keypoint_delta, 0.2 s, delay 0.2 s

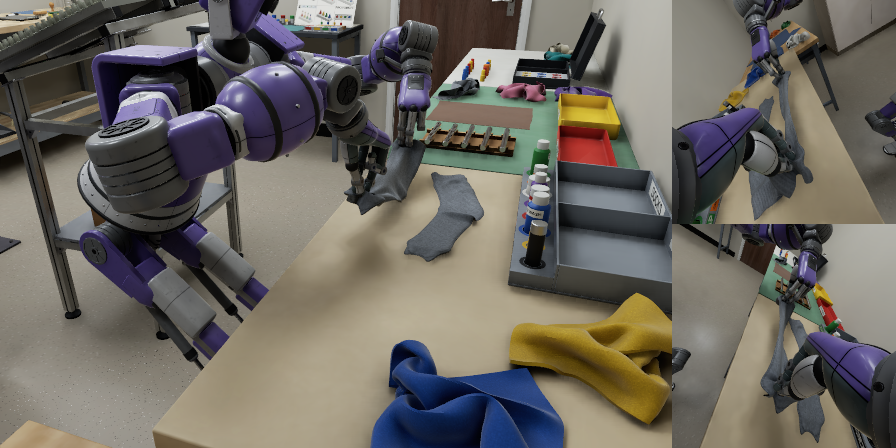R 43 364 873, 0 100 0, 62 0 79, 0, tips 11 42 125, 21 41 122, 9 56 126, -10 43 56. L 153 365 1143, 0 100 0, 10 0 99, 0, tips 14 -40 125, 25 -50 125, 8 -54 126, -10 -43 56. Base. Camera 455, 0 45 89, 100 0 0

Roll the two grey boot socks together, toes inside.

R518491490500499500499499501t507531486i499494496m495484492r500500500 L516490489500500500499500500t504468484i495512495m497517491r500500500
